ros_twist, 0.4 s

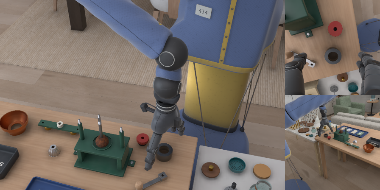R 648 -11 51, -1 0 -100, -98 17 1, 152, tips 0 -91 177, 15 90 178, -15 89 178. Camera 1332 227 925, -68 -31 -67, -41 91 0

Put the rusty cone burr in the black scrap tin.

twist: {linear: {x: 0.000, y: 0.001, z: 0.060}, angular: {x: 0.00, y: 0.00, z: 0.00}}
gripper: {position: 0.136}
thumb: {thumb_x: 0.000, thumb_y: 0.034, thumb_z: 0.001}
index: {index_x: 0.000, index_y: -0.032, index_z: 0.001}
middle: {middle_x: 0.000, middle_y: -0.029, middle_z: 0.000}
